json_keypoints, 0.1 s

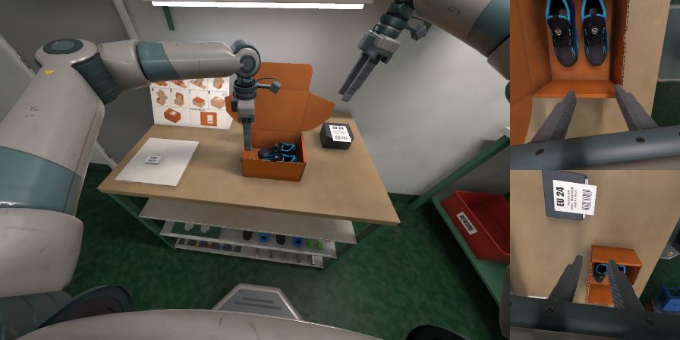R 737 -240 280, -3 26 -97, -100 4 4, 44. L 619 81 150, 1 0 -100, -99 -13 0, 69. Base. Head 6 49. Camera 135 7 547, 65 7 -75, 10 -100 0
{"right": {"points": [740.3, -271.7, 396.2, 769.2, -241.9, 279.1, 705.2, -239.1, 281.6]}, "left": {"points": [618.7, 81.8, 270.3, 575.4, 75.6, 150.0, 663.2, 87.1, 150.5]}, "base": [0.0, 0.0, 0.000], "head": [0.098, 0.850]}

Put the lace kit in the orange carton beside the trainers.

{"right": {"points": [740.1, -272.1, 396.2, 769.0, -242.4, 279.1, 705.1, -239.6, 281.5]}, "left": {"points": [613.9, 153.6, 269.2, 572.0, 137.3, 149.2, 655.8, 170.2, 149.2]}}
